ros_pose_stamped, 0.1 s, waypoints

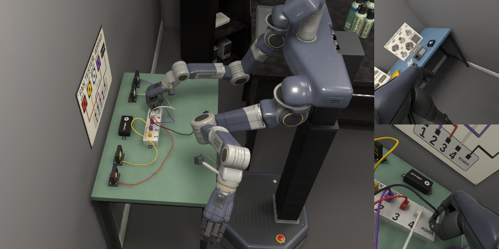R 600 -112 61, 5 8 -100, 100 -3 5, 2, tips 15 35 123, 16 58 125, 7 45 64, -10 43 56, -22 41 52. L 326 557 256, 0 -1 -100, -37 -93 1, 96, tips 15 12 123, 21 -106 124, 4 -106 125, -13 -107 122, -28 -104 102. Base. Camera 367 1136 1358, 4 -66 -75, -100 -7 0
right_pose: {position: {x: 0.5996, y: -0.1124, z: 0.0607}, orientation: {x: -0.716, y: -0.697, z: -0.045, w: 0.011}}
right_gripper: {position: 0.0017}
right_thumb: {thumb_x: 0.0154, thumb_y: 0.0345, thumb_z: 0.1234}
right_index: {index_x: 0.0161, index_y: 0.0578, index_z: 0.1253}
right_middle: {middle_x: 0.0068, middle_y: 0.0446, middle_z: 0.0638}
right_ring: {ring_x: -0.0098, ring_y: 0.0427, ring_z: 0.0562}
right_little: {little_x: -0.0220, little_y: 0.0414, little_z: 0.0517}
left_pose: {position: {x: 0.3257, y: 0.5574, z: 0.2558}, orientation: {x: 0.982, y: -0.187, z: -0.001, w: 0.003}}
left_gripper: {position: 0.0960}
left_thumb: {thumb_x: 0.0151, thumb_y: 0.0120, thumb_z: 0.1231}
left_index: {index_x: 0.0211, index_y: -0.1057, index_z: 0.1242}
left_middle: {middle_x: 0.0040, middle_y: -0.1062, middle_z: 0.1253}
left_ring: {ring_x: -0.0125, ring_y: -0.1069, ring_z: 0.1215}
left_little: {little_x: -0.0281, little_y: -0.1044, little_z: 0.1022}
base: {forward: 0.0000, left: 0.0000, turn_left: 0.000}

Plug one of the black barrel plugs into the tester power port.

right_pose: {position: {x: 0.5980, y: -0.1143, z: 0.0521}, orientation: {x: -0.717, y: -0.696, z: -0.044, w: 0.016}}
right_gripper: {position: 0.0000}
right_thumb: {thumb_x: 0.0203, thumb_y: 0.0699, thumb_z: 0.1047}
right_index: {index_x: 0.0234, index_y: 0.0230, index_z: 0.1053}
right_middle: {middle_x: 0.0067, middle_y: 0.0446, middle_z: 0.0635}
right_ring: {ring_x: -0.0101, ring_y: 0.0429, ring_z: 0.0568}
right_little: {little_x: -0.0214, little_y: 0.0414, little_z: 0.0516}
left_pose: {position: {x: 0.3264, y: 0.5569, z: 0.2558}, orientation: {x: 0.982, y: -0.188, z: -0.002, w: 0.002}}
base: {forward: 0.0009, left: -0.0001, turn_left: -0.001}
